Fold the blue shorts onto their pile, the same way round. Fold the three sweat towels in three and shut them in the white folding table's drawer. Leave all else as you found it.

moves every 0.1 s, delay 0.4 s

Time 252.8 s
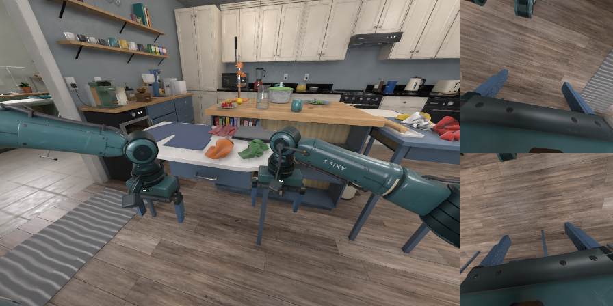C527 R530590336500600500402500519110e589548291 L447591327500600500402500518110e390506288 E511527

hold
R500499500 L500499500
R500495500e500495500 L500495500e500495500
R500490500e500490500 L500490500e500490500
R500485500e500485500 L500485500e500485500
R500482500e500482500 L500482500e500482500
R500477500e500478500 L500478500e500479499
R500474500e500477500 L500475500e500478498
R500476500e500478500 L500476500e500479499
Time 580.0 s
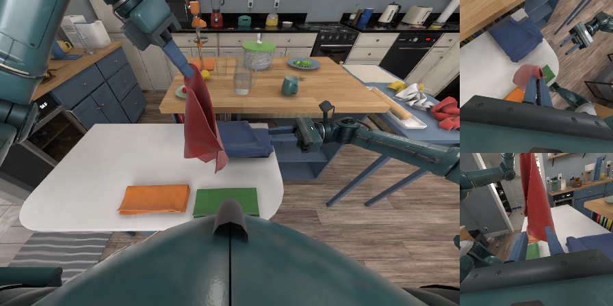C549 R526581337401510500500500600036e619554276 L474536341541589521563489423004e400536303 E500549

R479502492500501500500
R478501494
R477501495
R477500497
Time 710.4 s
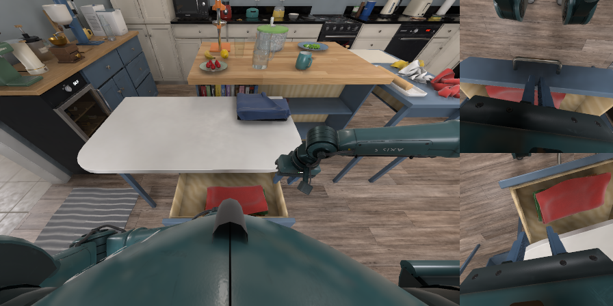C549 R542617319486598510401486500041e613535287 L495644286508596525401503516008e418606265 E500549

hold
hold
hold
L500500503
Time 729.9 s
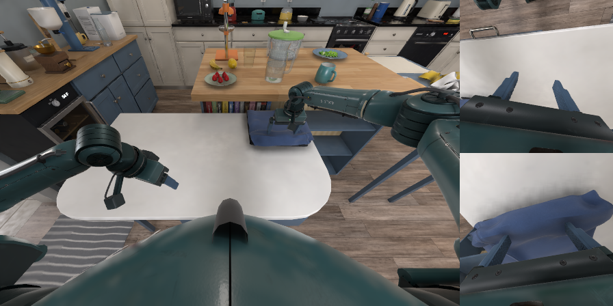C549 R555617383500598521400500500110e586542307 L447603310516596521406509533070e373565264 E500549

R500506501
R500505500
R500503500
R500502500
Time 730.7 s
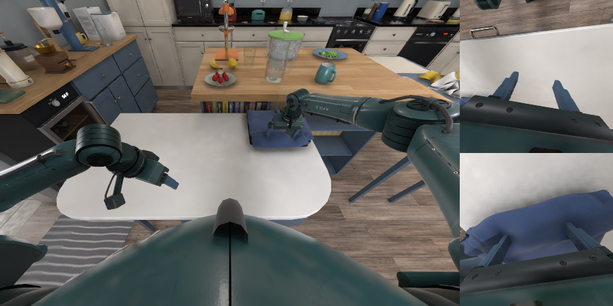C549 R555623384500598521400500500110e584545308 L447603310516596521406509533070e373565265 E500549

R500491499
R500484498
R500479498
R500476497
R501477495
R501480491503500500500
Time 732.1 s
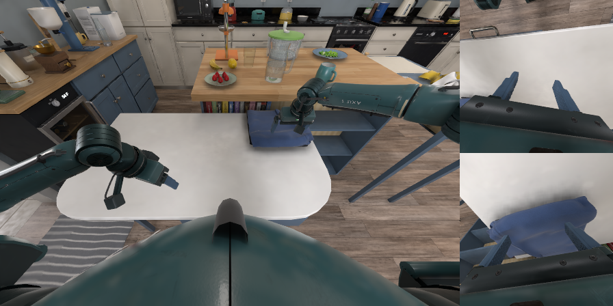C549 R556607372500594533400500500110e601534298 L447603310516596521406509533070e373565264 E500549

R501498491503500500500
hold
hold
hold
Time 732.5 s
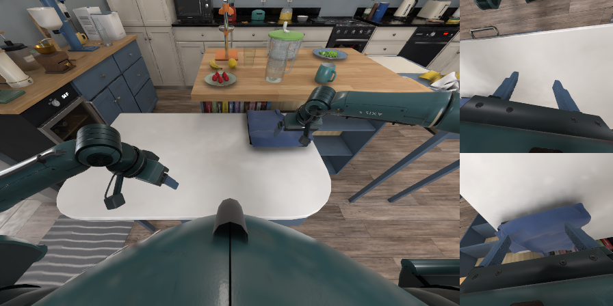C549 R557605365500591540400500500110e607533293 L447603310516596521406509533070e373565264 E500549

R502500492
R505499484499500501500
R508498475499500502500
R510498469498500502500e518497478
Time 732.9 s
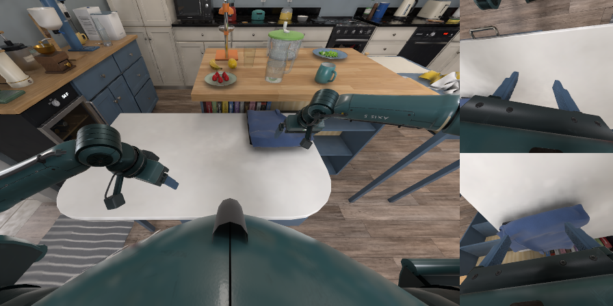C549 R557604364500591542400500500110e609532291 L447603310516596521406509532070e373565264 E500549

R511498463498500502500e520496473
R512498461498500502500
R513498459498500502500
R513498460498500502500
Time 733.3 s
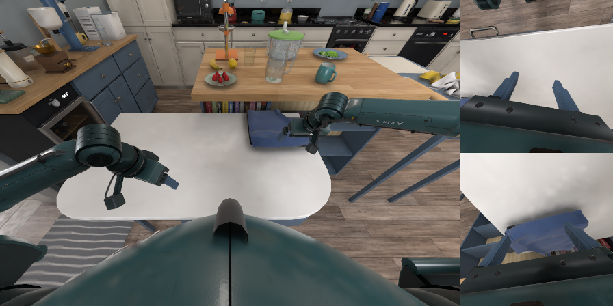C549 R560604354498591541400498500110e615532284 L447603310516596521406509533070e373565264 E500549

R513497459498500502500
R512497460497500502500
R512498460497500502500
R512498461498500502500
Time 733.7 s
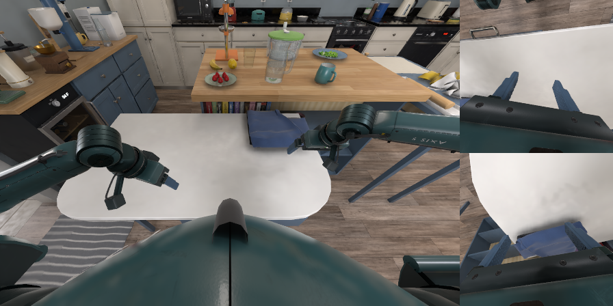C549 R564603339496592539400495500110e622532274 L447604310516596521406509533070e373565264 E500549

R511498464498499502500
R509498470
R507499479498500501500
R505500485
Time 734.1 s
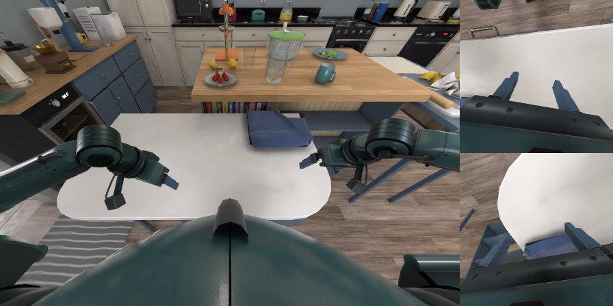C549 R570602322493593536400492500110e629535257 L447604310516596521406509533070e373565264 E500549

R502500493
R501500498
hold
hold
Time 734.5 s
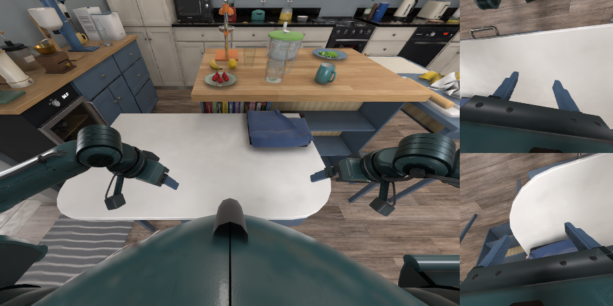C549 R573601311490593534401490500110e631538241 L447604310516596521406509533070e373565264 E500549

hold
hold
hold
hold
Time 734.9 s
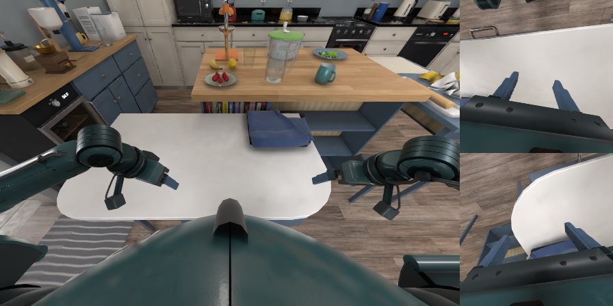C549 R573601310490594534401490500110e632539239 L447604310516596521406509532070e373565264 E500549

hold
hold
hold
hold
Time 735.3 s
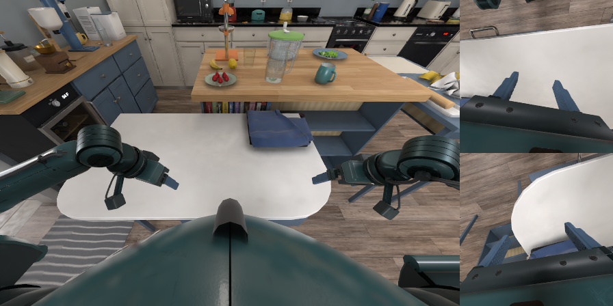C549 R573601310490594534401490500110e632539239 L447603310516596521406509533070e373565264 E500549

done
